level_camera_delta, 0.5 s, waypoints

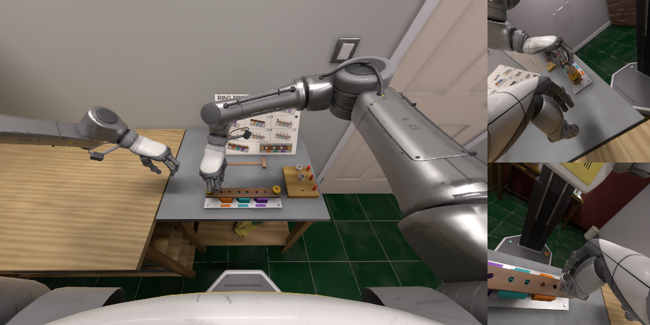R -87 490 313, 1 100 -1, -34 0 -94, 16, tips 16 34 134, 26 66 136, 7 67 135, -11 47 60. L -292 486 363, 0 100 0, -100 0 -1, 35, tips 14 -25 134, 26 -77 135, 7 -76 135, -11 -43 71. Base. Head 0 50. Camera 608, 0 77 64, 100 0 0

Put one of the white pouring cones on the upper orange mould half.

R499518503492500496485t501511497i499494498m500496499r500499500 L500500500500500500499t500500500i500500500m500500500r500500500 B500500500
